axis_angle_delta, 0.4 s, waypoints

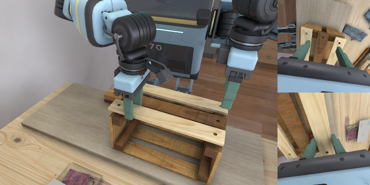R 558 32 191, -1 0 -100, 100 -7 -1, 44. L 505 252 262, 1 0 -100, 100 -6 1, 75. Base. Camera 945 181 538, -77 -27 -58, -34 94 2

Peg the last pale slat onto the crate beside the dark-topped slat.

right position: 0.0 0.2 -0.1; rotation: 0.87 -0.41 0.29 0.2; gripper: 3.4
left position: 0.0 0.0 0.0
base: 0.0 0.0 0.0
